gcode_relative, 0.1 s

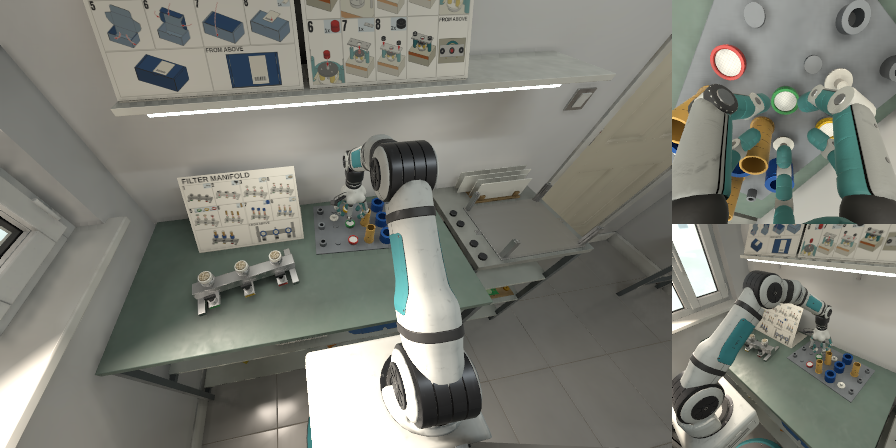R 692 -13 90, 0 0 -100, 93 -37 0, 55, tips 0 -36 146, 34 -11 146, 21 28 147, -21 29 146, -34 -11 146. Base. Camera 20 173 817, 65 -12 -75, -18 -98 0

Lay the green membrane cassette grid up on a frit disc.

G91 G1 X0.1 Y0.1 Z-16.4 A-0.5 B0.2 C0.0 S54.8
